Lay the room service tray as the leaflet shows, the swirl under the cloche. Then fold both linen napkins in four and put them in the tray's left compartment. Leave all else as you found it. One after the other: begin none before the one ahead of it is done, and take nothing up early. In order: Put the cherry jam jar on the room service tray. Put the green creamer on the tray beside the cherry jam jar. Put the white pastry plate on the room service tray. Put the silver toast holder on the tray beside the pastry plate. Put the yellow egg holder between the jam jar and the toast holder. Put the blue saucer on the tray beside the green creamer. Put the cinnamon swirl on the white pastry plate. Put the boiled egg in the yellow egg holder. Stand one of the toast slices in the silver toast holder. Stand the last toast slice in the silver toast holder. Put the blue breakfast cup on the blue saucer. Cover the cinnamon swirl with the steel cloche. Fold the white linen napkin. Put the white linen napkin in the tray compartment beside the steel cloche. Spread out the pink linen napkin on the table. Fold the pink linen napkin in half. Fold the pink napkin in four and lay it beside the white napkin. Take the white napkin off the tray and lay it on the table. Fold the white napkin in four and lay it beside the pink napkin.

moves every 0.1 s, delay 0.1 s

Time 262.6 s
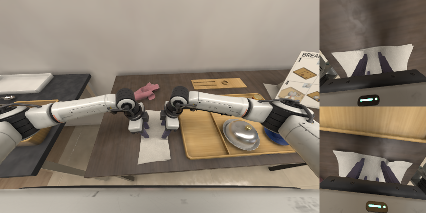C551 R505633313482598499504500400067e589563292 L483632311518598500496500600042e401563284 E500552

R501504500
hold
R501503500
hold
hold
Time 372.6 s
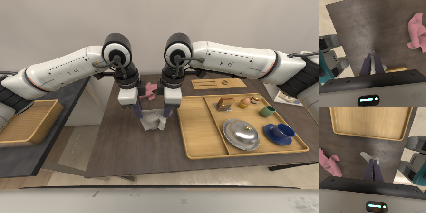C551 R507595315494600500503500400003e585535300 L479595313506600500496500600013e406545294 E500552

R503500501 L499500500 B500500457
L500500500 B500500444
B500500437
R503500500 B500500436
B500500441
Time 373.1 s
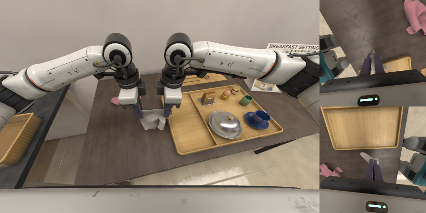C551 R507595315494600500504500400003e586535298 L480595313506600500496500600013e408545295 E500552

B500500451
B500500466
R501499500 B500500483
R500499500 L496500500
hold
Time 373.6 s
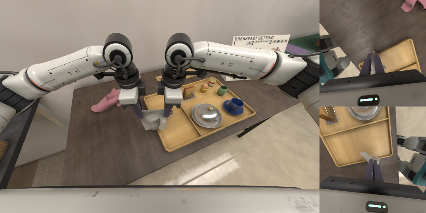C551 R507595315494600500504500400003e584535301 L479595313506600500496500600013e405545293 E500552

R501500501
hold
hold
hold
R500500500500500500500 L500500500500500500500
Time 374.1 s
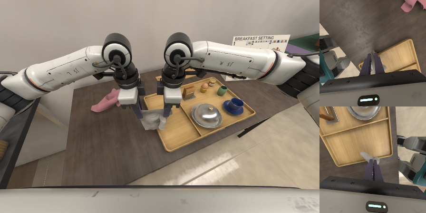C551 R507595315494600500504500400003e584535301 L479595313506600500496500600013e405545293 E500552

hold
hold
hold
hold
hold
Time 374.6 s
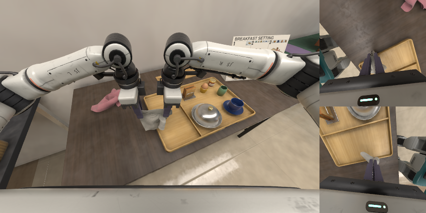C551 R507595315494600500504500400003e584535301 L479595313506600500496500600013e405545293 E500552

hold
hold
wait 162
R502500508501499500500 L501500506501499500500
R503500516502498500500 L502500514502497500500
R504500523503497500500 L503500519504496501500
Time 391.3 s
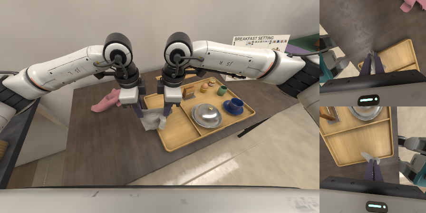C551 R507595318494600501505501400003e584535301 L480595316506600501494499600013e406545294 E500552

R504500527505496500500 L503500523505496501500
R504499530505495500500 L504500526505496500500
R505499532505495500500 L505500528505495500500
R505500534506495500500 L505500528505494501500
R505500534506494501500 L505500528506494501500
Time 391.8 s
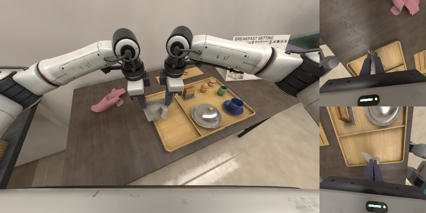C551 R509595334493599509514510402003e583534301 L482595330504599510485491598013e411543296 E500552

R505500534506494501500 L506499529506495501500
R505500534506495501500 L506499529506495501500
R505500534506495501500 L506500529506495501500
R504500533506495501500 L505500529506495501500
R504500533506495501500 L505500529505494502500
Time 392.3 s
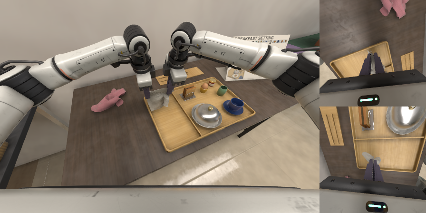C551 R512595353490598518524520405003e582535301 L485594346500598520476481595013e419542299 E500552

R504500534506495501500 L506500528505494502500
R505499534505495501500 L507500529506495502500
R504499533505495502500 L506500529506495501500
R503499532506495502500 L505500528505495501500
R504500531506495501500 L505500527505495502500
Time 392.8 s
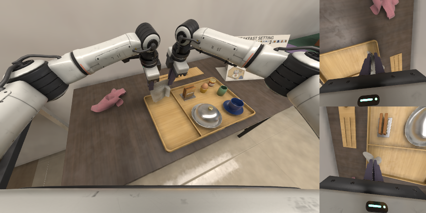C551 R514595371486596525533529410003e578535302 L488595361494596528467472590013e429540301 E500552

R504501528505496501500 L505501525505495502500
R503504524504497502500 L505503522505496501500
R501507519503498501500 L503507517504498501500
R500510514503499500500 L502510513
R500510510 L500511510502500501500
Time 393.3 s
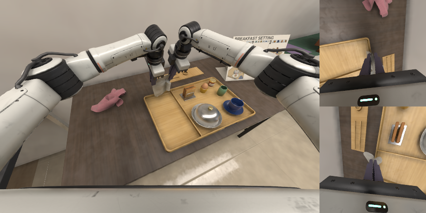C551 R515598383483594530537535414003e572537303 L489597371490594533463466586013e438540302 E500552

R501509507501500501500 L500509507
R500505504 L500505504
R500502501
hold
hold
